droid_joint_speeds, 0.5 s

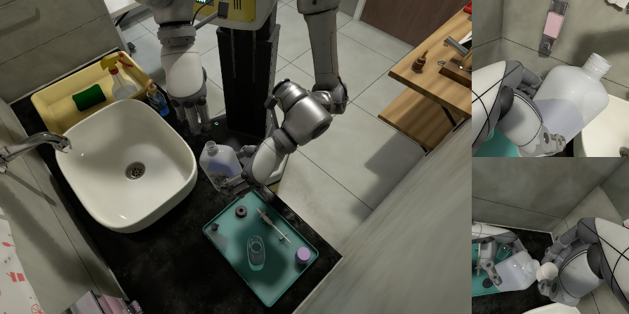R joints 119 32 -95 99 -97 54 -108, 532 132 410, 0 0 -100, 89 46 0, 20, tips 16 34 133, 26 70 135, 7 70 135, -11 47 60. L joints 7 21 -2 132 45 -76 52, 554 184 251, 8 -77 -63, -99 -10 0, 51, tips 13 -16 134, 25 -83 135, 7 -84 136, -11 -84 132. Torso joints 770. Base. Camera 844 350 856, -47 -22 -85, -36 93 -4

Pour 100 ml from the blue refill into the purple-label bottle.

[-0.12, -0.30, -0.16, 0.13, -0.46, 0.04, 0.71, 0.95, -0.002, 0.000, 0.000, 0.000, 0.000, 0.000, 0.000, 0.000, 0.000, 0.000, 0.000, 0.000, 0.17, 0.32, -0.11, -0.22, -0.24, -0.18, -0.17, 0.65, 0.000, 0.001, 0.002, 0.000, 0.000, 0.000, 0.000, 0.000, 0.000, 0.000, 0.000, 0.000, -0.001, 0.000, 0.000, 0.000]
